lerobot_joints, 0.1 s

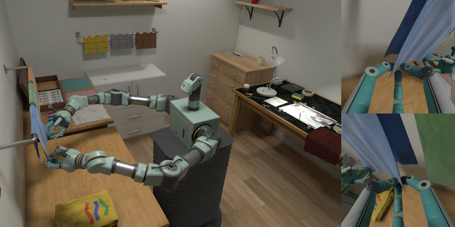R joints 95 31 -78 62 -77 40 -67, 773 -96 1102, 65 70 -28, 20 -52 -83, 5, tips 0 -9 147, 12 7 147, -7 4 147. L joints 98 31 -83 62 -70 38 -69, 775 104 1109, 66 -70 -27, -20 -51 84, 11, tips 0 15 146, 12 -7 147, -10 -5 147. Torso joints 239. Base. Camera 720 1030 1822, -41 -76 -50, -89 45 4
{"right_j1.pos": 95.2, "right_j2.pos": 30.5, "right_j3.pos": -77.8, "right_j4.pos": 62.0, "right_j5.pos": -76.8, "right_j6.pos": 40.3, "right_j7.pos": -67.5, "right_grip.pos": 4, "right_thumb_x.pos": 0.0, "right_thumb_y.pos": -9.3, "right_thumb_z.pos": 146.6, "right_index_x.pos": 12.1, "right_index_y.pos": 6.8, "right_index_z.pos": 146.6, "right_middle_x.pos": -7.2, "right_middle_y.pos": 4.3, "right_middle_z.pos": 146.8, "left_j1.pos": 97.8, "left_j2.pos": 31.4, "left_j3.pos": -82.6, "left_j4.pos": 61.6, "left_j5.pos": -70.1, "left_j6.pos": 37.6, "left_j7.pos": -69.3, "left_grip.pos": 7, "left_thumb_x.pos": 0.0, "left_thumb_y.pos": 14.7, "left_thumb_z.pos": 146.2, "left_index_x.pos": 12.2, "left_index_y.pos": -7.1, "left_index_z.pos": 146.6, "left_middle_x.pos": -9.7, "left_middle_y.pos": -5.4, "left_middle_z.pos": 146.5, "t1.pos": 238.5, "forward.pos": 0.0, "left.pos": 0.0, "turn_left.pos": 0.0}

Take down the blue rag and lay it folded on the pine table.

{"right_j1.pos": 95.2, "right_j2.pos": 30.3, "right_j3.pos": -77.4, "right_j4.pos": 61.1, "right_j5.pos": -76.4, "right_j6.pos": 40.9, "right_j7.pos": -68.7, "right_grip.pos": 0, "right_thumb_x.pos": 0.0, "right_thumb_y.pos": -4.4, "right_thumb_z.pos": 146.6, "right_index_x.pos": 8.1, "right_index_y.pos": 4.8, "right_index_z.pos": 146.6, "right_middle_x.pos": -2.8, "right_middle_y.pos": 1.4, "right_middle_z.pos": 146.8, "left_j1.pos": 97.7, "left_j2.pos": 31.0, "left_j3.pos": -82.2, "left_j4.pos": 60.5, "left_j5.pos": -69.7, "left_j6.pos": 38.3, "left_j7.pos": -70.5, "left_grip.pos": 1, "left_thumb_x.pos": 0.0, "left_thumb_y.pos": 10.7, "left_thumb_z.pos": 146.2, "left_index_x.pos": 8.2, "left_index_y.pos": -4.7, "left_index_z.pos": 146.6, "left_middle_x.pos": -6.1, "left_middle_y.pos": -3.3, "left_middle_z.pos": 146.3, "t1.pos": 238.6, "forward.pos": 0.0, "left.pos": 0.0, "turn_left.pos": 0.0}
